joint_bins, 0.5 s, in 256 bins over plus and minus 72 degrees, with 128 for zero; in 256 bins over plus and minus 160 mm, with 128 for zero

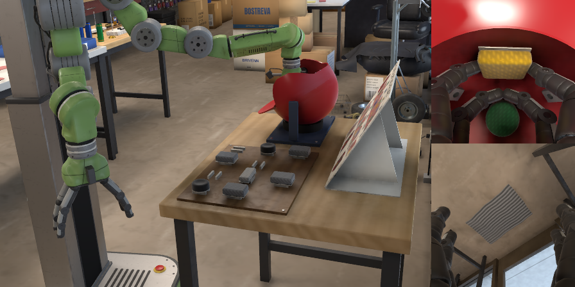R joints 63 -19 69 62 120 148 17, 260 -549 95, 0 0 -100, 78 63 0, 126, tips 18 -74 147, 18 74 147, -18 74 147, -18 -74 147. L joints 11 30 37 30 40 -117 -73, 638 301 69, 3 0 -100, 19 98 0, 55, tips 18 36 146, 18 -34 147, -18 -6 141, -18 7 142. Torso joints 682. Base. Camera 730 -1447 629, -20 91 -36, 98 19 -6

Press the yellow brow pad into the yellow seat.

128 128 128 128 128 128 128 255 128 128 128 128 128 128 128 128 128 128 128 128 129 125 137 128 133 120 132 151 128 137 129 128 120 128 128 107 132 128 149 132 128 128 128 128
